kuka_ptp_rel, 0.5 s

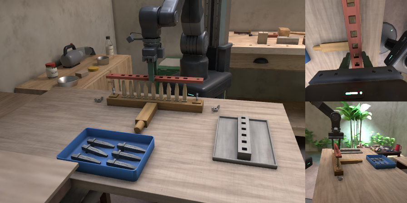R joints -17 21 106 0 53 -98, 428 44 134, 0 0 -100, -90 -43 0, 35. Torso joints 462. Base. Camera 1161 692 469, -68 -61 -41, -65 76 -4

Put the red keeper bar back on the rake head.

PTP_REL {A1 0.06, A2 3.20, A3 1.71, A4 -0.02, A5 -4.92, A6 -0.03}
GRIP(25.2)
